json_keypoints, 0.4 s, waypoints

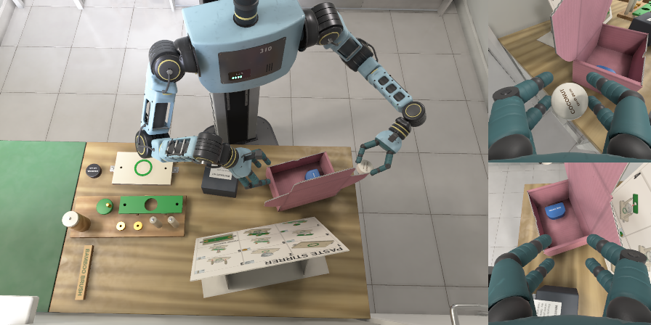R 404 -54 215, 22 63 -74, 94 -33 0, 43, tips 19 -30 131, 19 29 131, -19 30 131, -19 -30 131. L 452 304 123, 42 -79 -45, -89 -46 -1, 41, tips 19 29 131, 19 -28 131, -19 -31 131, -19 31 131. Base. Camera 716 -211 1136, -36 12 -93, 30 96 0
{"right": {"points": [377.1, -129.7, 304.1, 373.7, -43.5, 214.8, 433.4, -64.7, 214.6], "thumb": [18.6, -30.2, 131.3], "index": [18.6, 29.4, 131.1], "middle": [-18.6, 30.2, 131.3], "ring": [-18.6, -29.6, 131.2]}, "left": {"points": [401.7, 398.5, 177.3, 424.8, 289.8, 122.8, 478.4, 318.0, 123.1], "thumb": [18.6, 28.5, 130.7], "index": [18.6, -28.2, 130.7], "middle": [-18.6, -30.6, 131.3], "ring": [-18.6, 30.9, 131.3]}, "base": [0.0, 0.0, 0.000]}

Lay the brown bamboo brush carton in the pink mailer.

{"right": {"points": [382.6, -241.3, 319.7, 398.2, -157.4, 229.5, 451.8, -191.7, 229.3], "index": [18.6, 29.7, 131.1], "middle": [-18.6, 30.3, 131.4], "ring": [-18.6, -30.0, 131.3]}, "left": {"points": [382.5, 294.9, 201.5, 377.8, 187.7, 139.7, 437.0, 202.4, 139.7], "thumb": [18.6, 28.0, 130.5], "index": [18.6, -28.7, 130.3], "middle": [-18.6, -4.6, 124.3], "ring": [-18.6, 4.9, 124.3]}, "base": [-0.1, 0.1, 0.000]}
